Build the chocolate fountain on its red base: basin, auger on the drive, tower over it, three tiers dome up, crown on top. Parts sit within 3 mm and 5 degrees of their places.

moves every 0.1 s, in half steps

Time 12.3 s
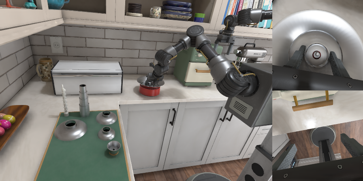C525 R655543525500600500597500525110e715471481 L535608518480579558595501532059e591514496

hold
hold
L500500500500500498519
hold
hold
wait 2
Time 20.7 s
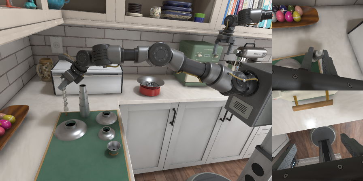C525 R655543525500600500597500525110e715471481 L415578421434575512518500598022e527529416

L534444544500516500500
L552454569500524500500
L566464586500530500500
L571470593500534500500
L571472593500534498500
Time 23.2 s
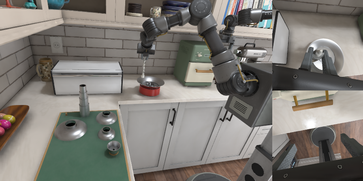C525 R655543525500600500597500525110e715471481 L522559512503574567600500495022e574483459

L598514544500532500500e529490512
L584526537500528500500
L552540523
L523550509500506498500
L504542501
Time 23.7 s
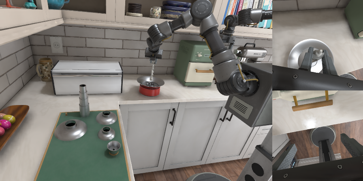C525 R656543525500600500597500525110e715471481 L537567519514575565598500479022e579484464

L500528498
L500514498
hold
hold
hold
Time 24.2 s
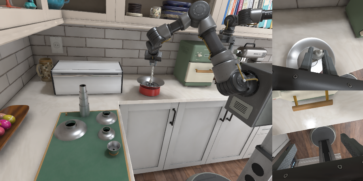C525 R655543525500600500597500525110e715471481 L536570518514574565598500479022e578486466

hold
L498500498500502500500
L498502498500504500500
L498504500500504500500
L498508500
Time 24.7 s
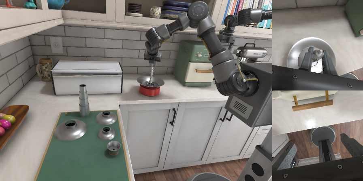C525 R655543525500600500597500525110e715471481 L536571518516575565597500477022e576487466

L498508500
L500508500
L502506500
L502504500
L500506500
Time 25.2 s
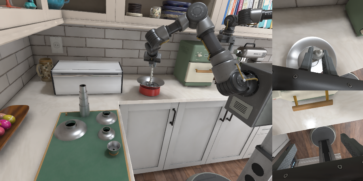C525 R655543525500600500597500525110e715471481 L536573518516575565597500477022e576488466

L500508500
L500510500
L500510500
L500510500
L500510500
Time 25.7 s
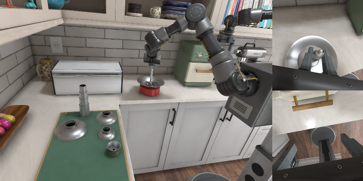C525 R655543525500600500597500525110e715471481 L536575518516575565597499477022e575489467

L500508500
hold
L500502500
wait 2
L500502500500500500519
hold
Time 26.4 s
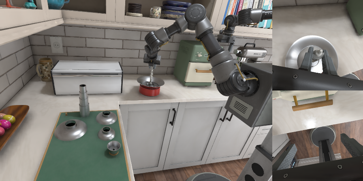C525 R655543525500600500597500525110e715471481 L536576518516574565597500477023e574489468

hold
L500502500
hold
hold
hold
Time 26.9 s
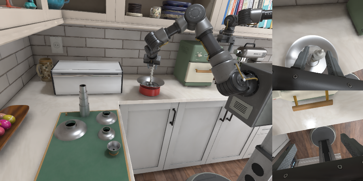C525 R655543525500600500597500525110e715471481 L536576518516574565597500477041e574490468

hold
hold
L498494490500500500528
L495488479
L490480455
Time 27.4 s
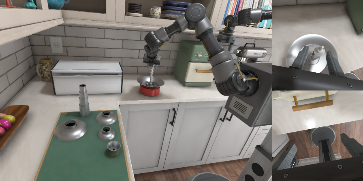C525 R655543525500600500597500525110e715471481 L535575516516574565597500477052e574489467

L482474434500498500500e486470444
L462476418502488500500e476470429
L444484412506478499500e471480431
L431500417506470499500e467494444
L424510424506464501500
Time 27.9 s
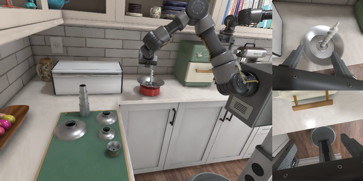C525 R655543525500600500597500525110e715471481 L522571495505572569600500493069e568484452

L421516429506462501500
L421514429508460500500
L421514427509460502500
L421514427509460502500
L421514427507460503500e466512458
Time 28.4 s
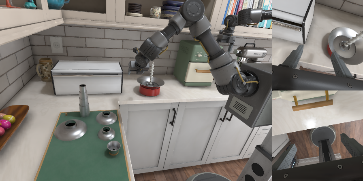C525 R655543525500600500597500525110e715471481 L502575477480567572596499528069e559486441

L420516425507460503500
L420516425507460505500e470520474
L420514423507460505500e469524480
L420514425508460507500e471522480
L420514423506460507500e472520475
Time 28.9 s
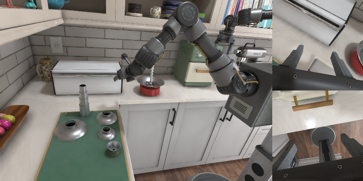C525 R655543525500600500597500525110e715471481 L482579458454561564581500559069e551491433

L422514423506460507500
L421514421506460507500
L421514421506458507500
L422514423506458507500
L424512422504460507500e479526488
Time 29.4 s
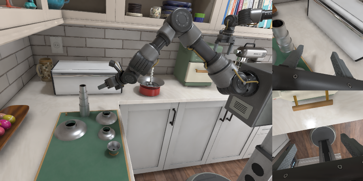C525 R655543525500600500597500525110e715471481 L462583438431555547556500583069e544497429

L426514424504462507500e479526488
L434510431504464507500e482524492
L444510439502470508500e483522498
L460506458501478506500e488518501
L474504473501486504500e494510501
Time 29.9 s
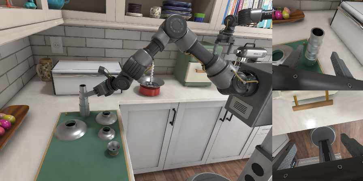C525 R655543525500600500597500525110e715471481 L447586424419550529534500594069e539503426

L487500488500492502500e498504502
Le500500502
L500498500
hold
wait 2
L492506502498500500490
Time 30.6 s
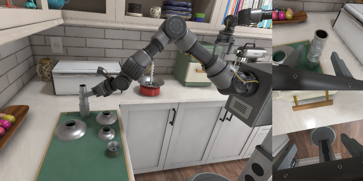C525 R655543525500600500597500525110e715471481 L446586423418550527531500595069e539504426

L481510506
L470518511
L462522512
L465522510
L475514507
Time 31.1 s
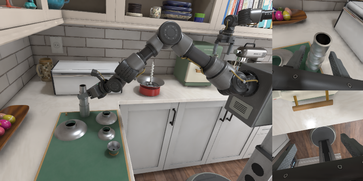C525 R655543525500600500597500525110e715471481 L438591425418550527531500595059e535510426

L489506505
hold
hold
hold
hold
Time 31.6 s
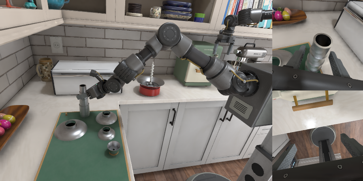C525 R655543525500600500597500525110e715471481 L437591425418550527531501595059e535511426

L500500500502500500460
L502498500502500500460
L502498500500500500460
L502498500500500500460
L500498500500500500490
L500498500500500500490
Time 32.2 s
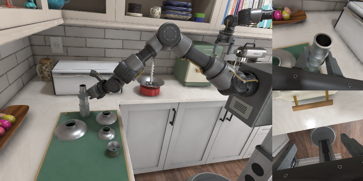C525 R655543525500600500597500525110e715471481 L437591425418550527531500595038e535511426

L500498500500500500490
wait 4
L502488500
L502474500
L500454502
L504440507e521464504
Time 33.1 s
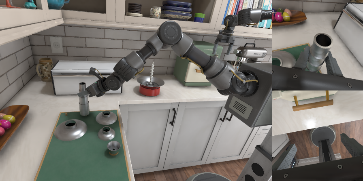C525 R655543525500600500597500525110e715471481 L437587425418551527531500595038e536509427

L513430530498506502500
L522432555498514502500
L530442581500522500500
L536450601502526500500
L540456608500526500500
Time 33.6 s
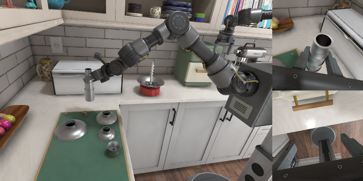C525 R655543525500600500597500525110e715471481 L443572440422550538543500590038e543499432

L542456610500526502500e531472528
L548456608500528500500
L555454601500528500500
L562452595500530500500
L569452589500530500500
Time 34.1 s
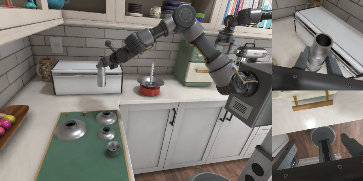C525 R655543525500600500597500525110e715471481 L455562467433551555563500577038e552492440

L576454586502530500500e540466514
L581454581502528502500e541464511
L586454575500528500500e545464511
L591452572500530500500
L596454567500530500500
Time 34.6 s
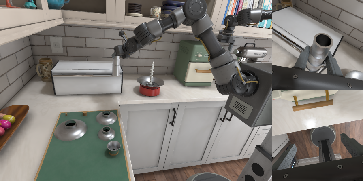C525 R655543525500600500597500525110e715471481 L476550487449551570581500559038e563483443

L597454561502528500500
L601454558502528500500
L602454554500528500500
L604456553500528500500e557480526
L603456551500526500500
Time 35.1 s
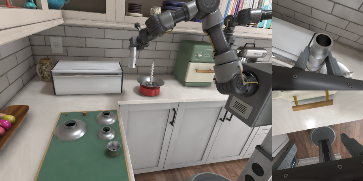C525 R655543525500600500597500525110e715471481 L501539501467550580593500538038e577476447

L604458553500528500500
L604456553500528500500e553478501
L603456551502528500500e551476489
L600458546502526500500e547480492
L589474540500524500500e539488500
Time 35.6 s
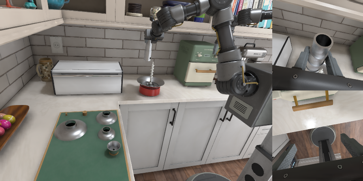C525 R655543525500600500597500525110e715471481 L527529514487550586599500515038e591471449

L568496532500518500500e524496509
L539514520e508502510
L514522507500504500500
L500516498
hold
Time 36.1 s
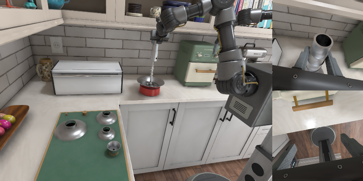C525 R655543525500600500597500525110e715471481 L536532519494550586600500506038e594471451

hold
hold
hold
L500508500
L500522500
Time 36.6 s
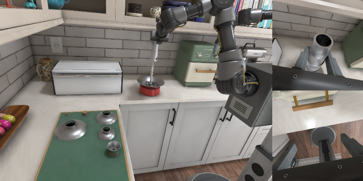C525 R655543525500600500597500525110e715471481 L536532519494550586600500507038e594471451

L500540500
L502552500
L502562500
L502564500
L502566500
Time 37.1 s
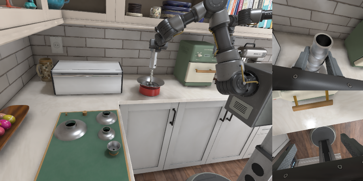C525 R655543525500600500597500525110e715471481 L536546519494550586600500507038e588475456

L502564498e462522514
L502564498
L502562498
L502562498
L502564500
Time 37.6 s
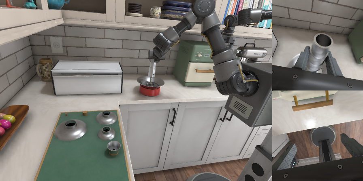C525 R655543525500600500597500525110e715471481 L536562519494550586600500507038e579482461

L502562500
L502556498e457528499
L500540498e462516484
L502524498e471508482
L503510497e488502490
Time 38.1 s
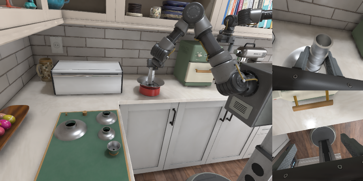C525 R655543525500600500597500525110e715471481 L535575519494550586600500506038e570488461

hold
hold
hold
hold
hold
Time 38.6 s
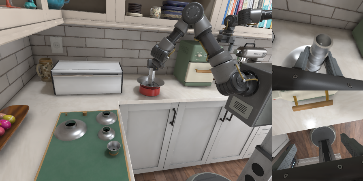C525 R655543525500600500597500525110e715471481 L536576519494550586600500507038e569488461

L500500500
L500504500
L500506500
L500508498
L502510498
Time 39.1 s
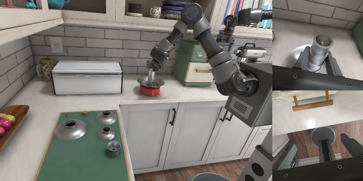C525 R655543525500600500597500525110e715471481 L536577519494550586600500507038e568489461

L502510498
L502508500
L500508500
L500508500
L502506498
